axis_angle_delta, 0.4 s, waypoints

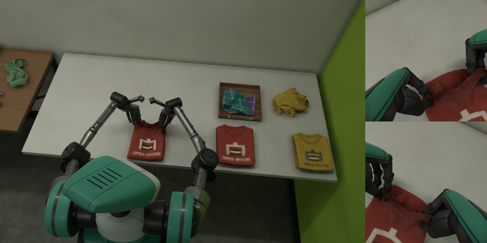R 623 -42 870, -43 28 -86, 90 5 -44, 0, tips 14 37 125, 23 48 125, 3 50 127, -13 47 121, -28 89 109. L 632 74 869, -41 -28 -87, -91 3 42, 1, tips 15 -37 125, 21 -51 126, 8 -53 126, -13 -47 121, -28 -49 110. Base. Camera -301 -217 2262, 57 4 -82, 10 -100 2

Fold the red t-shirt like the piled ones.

right position: 0.8 0.1 -1.6; rotation: 0.03 1.00 0.00 6.9; thumb: 0.3 2.1 -0.8; index: -0.3 -1.0 -0.4; middle: 0.1 -0.9 -0.5; ring: 0.0 0.0 0.0; little: 0.1 0.0 0.0
left position: 1.0 0.0 -1.7; rotation: -0.02 1.00 -0.05 7.1; gripper: 0.0; thumb: 0.6 -4.3 -2.4; index: -0.3 2.5 -1.3; middle: -0.3 1.4 -0.7; ring: 0.0 0.0 0.0; little: 0.0 0.0 0.0
